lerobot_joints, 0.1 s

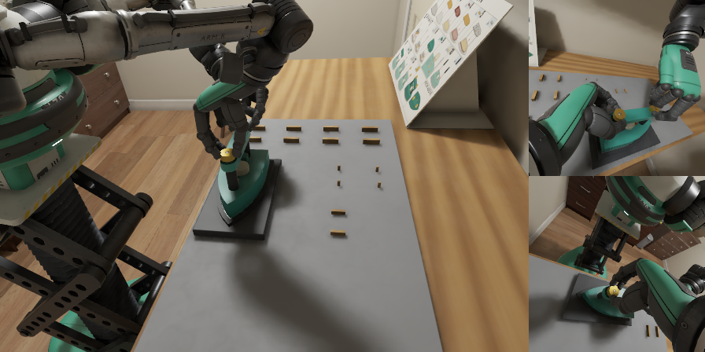R joints 118 18 -111 74 145 -98 -114, 445 -40 143, 1 -1 -100, -97 25 -2, 15, tips 13 32 124, 25 60 125, 6 62 125, -10 40 58, -21 40 53. L joints 113 74 -118 134 47 -18 107, 446 65 130, 0 -82 -57, -100 1 -1, 9, tips 17 -29 124, 16 -61 124, 7 -45 63, -10 -43 56, -22 -42 51. Torso joints 230. Base. Camera 615 -492 442, -19 78 -60, 98 18 -9
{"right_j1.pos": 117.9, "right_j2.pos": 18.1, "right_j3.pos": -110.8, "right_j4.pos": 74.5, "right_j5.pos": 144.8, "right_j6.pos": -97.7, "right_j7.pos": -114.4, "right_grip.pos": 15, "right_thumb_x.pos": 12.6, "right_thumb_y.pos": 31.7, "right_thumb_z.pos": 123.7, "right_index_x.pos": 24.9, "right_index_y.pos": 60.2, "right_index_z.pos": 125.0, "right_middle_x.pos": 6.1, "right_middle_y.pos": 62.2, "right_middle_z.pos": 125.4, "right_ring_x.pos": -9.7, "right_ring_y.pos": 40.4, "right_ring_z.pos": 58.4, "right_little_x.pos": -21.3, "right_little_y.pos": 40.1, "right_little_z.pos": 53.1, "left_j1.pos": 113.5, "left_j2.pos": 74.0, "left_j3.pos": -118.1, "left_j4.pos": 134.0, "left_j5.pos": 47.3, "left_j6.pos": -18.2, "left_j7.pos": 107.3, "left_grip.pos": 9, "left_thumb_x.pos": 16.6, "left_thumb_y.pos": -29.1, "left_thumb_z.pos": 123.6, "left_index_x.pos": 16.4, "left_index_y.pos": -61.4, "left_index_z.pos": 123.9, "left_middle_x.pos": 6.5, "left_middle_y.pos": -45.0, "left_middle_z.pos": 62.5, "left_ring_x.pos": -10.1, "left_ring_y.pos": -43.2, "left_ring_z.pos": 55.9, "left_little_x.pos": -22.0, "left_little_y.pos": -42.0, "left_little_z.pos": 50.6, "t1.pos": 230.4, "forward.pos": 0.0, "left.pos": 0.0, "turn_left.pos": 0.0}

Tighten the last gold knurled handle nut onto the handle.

{"right_j1.pos": 118.7, "right_j2.pos": 29.3, "right_j3.pos": -108.4, "right_j4.pos": 84.9, "right_j5.pos": 145.1, "right_j6.pos": -82.0, "right_j7.pos": -90.4, "right_grip.pos": 0, "right_thumb_x.pos": 18.5, "right_thumb_y.pos": 55.6, "right_thumb_z.pos": 114.7, "right_index_x.pos": 21.9, "right_index_y.pos": 49.0, "right_index_z.pos": 120.9, "right_middle_x.pos": 5.2, "right_middle_y.pos": 49.2, "right_middle_z.pos": 119.4, "right_ring_x.pos": -9.8, "right_ring_y.pos": 41.2, "right_ring_z.pos": 57.0, "right_little_x.pos": -21.2, "right_little_y.pos": 40.8, "right_little_z.pos": 52.4, "left_j1.pos": 113.7, "left_j2.pos": 74.1, "left_j3.pos": -117.7, "left_j4.pos": 134.2, "left_j5.pos": 49.4, "left_j6.pos": -19.1, "left_j7.pos": 105.8, "left_grip.pos": 0, "left_thumb_x.pos": 16.6, "left_thumb_y.pos": -48.9, "left_thumb_z.pos": 116.8, "left_index_x.pos": 18.0, "left_index_y.pos": -45.8, "left_index_z.pos": 118.3, "left_middle_x.pos": 6.5, "left_middle_y.pos": -44.8, "left_middle_z.pos": 63.3, "left_ring_x.pos": -10.3, "left_ring_y.pos": -42.7, "left_ring_z.pos": 55.6, "left_little_x.pos": -21.4, "left_little_y.pos": -41.7, "left_little_z.pos": 51.1, "t1.pos": 224.4, "forward.pos": 0.1, "left.pos": -0.1, "turn_left.pos": 0.0}
